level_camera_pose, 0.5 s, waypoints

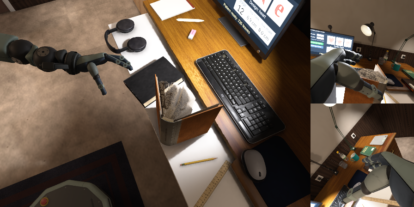R 43 361 -73, 59 17 79, 72 31 -61, 81, tips 13 -10 103, 18 89 104, 3 90 105, -11 90 102. L -119 473 330, 70 37 -61, -71 27 -65, 81, tips 13 10 103, 18 -89 104, 3 -90 105, -11 -90 102. Camera 814, -2 88 47, 100 2 0
R511590232559517579572531439081t500500500i500500500m500500500r500500500 L470618333570537439429527435081t500500500i500500500m500500500r500500500

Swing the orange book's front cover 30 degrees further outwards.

R511590232559517579573531439081 L515624323570561462440521423081
